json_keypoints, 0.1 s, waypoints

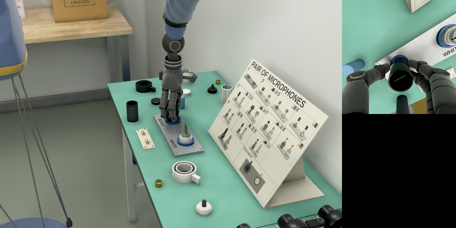R 639 -170 849, 0 0 -100, -65 -76 0, 43, tips 0 -33 177, 15 32 178, -15 32 178. Base. Camera 138 -1417 1576, 32 82 -48, 93 -37 0
{"arm": {"points": [639.5, -170.4, 968.8, 659.3, -146.2, 848.8, 618.7, -193.9, 848.8], "thumb": [0.0, -33.1, 176.9], "index": [15.2, 31.9, 178.4], "middle": [-15.2, 32.0, 178.0]}, "base": [0.0, 0.0, 0.000]}

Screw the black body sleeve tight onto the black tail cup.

{"arm": {"points": [639.3, -171.2, 967.9, 635.4, -139.5, 848.2, 640.7, -201.3, 847.7], "index": [15.2, 31.9, 178.5], "middle": [-15.2, 31.6, 177.9]}, "base": [0.0, 0.7, -0.001]}
